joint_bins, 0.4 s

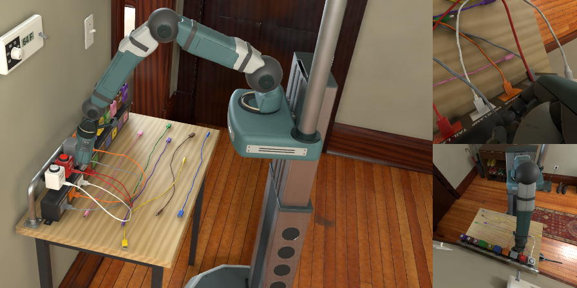R joints -2 60 90 14 -95, 648 -19 133, 28 -59 -76, 6 80 -60, 1, tips 22 36 106, 18 60 110, 7 45 63. Torso joints 856. Base. Camera 364 1462 1216, -10 -83 -55, -99 4 11

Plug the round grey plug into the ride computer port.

128 128 128 128 128 43 125 122 129 127 135 127 128 127 135 128 128 128 128
